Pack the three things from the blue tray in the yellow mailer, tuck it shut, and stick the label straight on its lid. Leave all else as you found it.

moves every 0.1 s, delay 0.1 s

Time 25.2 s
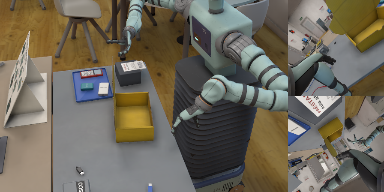C538 R464705602417500444555520419081t513490603i518589604m503590605e499682714 L539723484500600501594500534081t513510603i518411604m503411605e634691486

R492509518498511490500
R498503507500504497500
hold
hold
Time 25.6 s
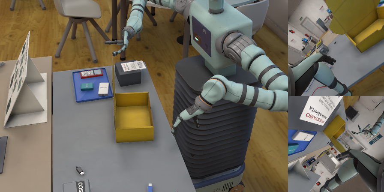C538 R460709609411510456545512411081t513490603i518589604m503590605e503682718 L539723484500600501594500534081t513510603i518411604m503411605e634691486

hold
hold
R501498501
R501497501
R501497501
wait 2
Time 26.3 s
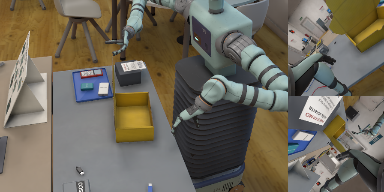C538 R460709609411510456545512411081t513490603i518589604m503590605e503681718 L539723483500600501594500534081t513510603i518411604m503411605e634691486

hold
R497497501499502500500
R488494502498507499500
R478492504496512498500e495509494
R470492506495517496500e494517493
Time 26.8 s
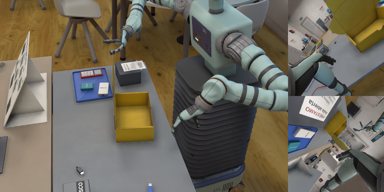C538 R456707610408510463538510408081t513490603i518589604m503590605e502682718 L539723484500600501594500534081t513510603i518411604m503411605e634691486

R464493511496522493500e492518490
R461497515497525490500e490519486
R462504519499527486500e490522484
R468512522502527481500e490524481
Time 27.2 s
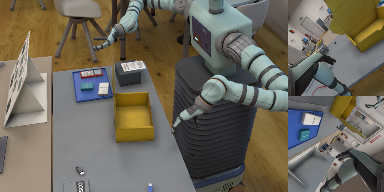C538 R439706616402521494506502400081t513490603i518589604m503590605e499689713 L539723483500600501594500534081t513510603i518411604m503411605e634691486

R478520523505524475500e491525479
R490524520505520470500e492527478
R501523512499515466500e494529477
R509519504491510463500e496529476
